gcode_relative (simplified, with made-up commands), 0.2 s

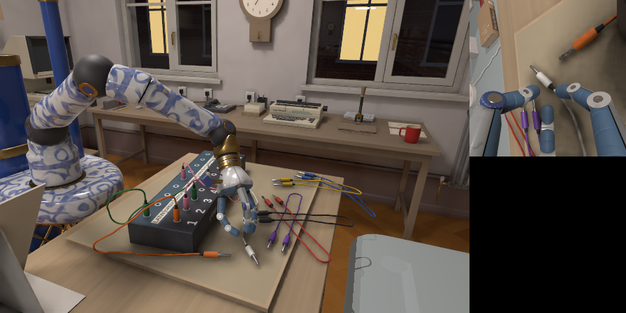R 702 47 55, 51 -44 -74, -56 48 -67, 25, tips 0 -21 146, 18 10 146, -18 10 147. Base. Camera 983 -508 478, -45 81 -36, 87 49 1

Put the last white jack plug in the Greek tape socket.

G91 G1 X0.4 Y0.1 Z-3.6 A-0.2 B0.2 C0.1 S25.7
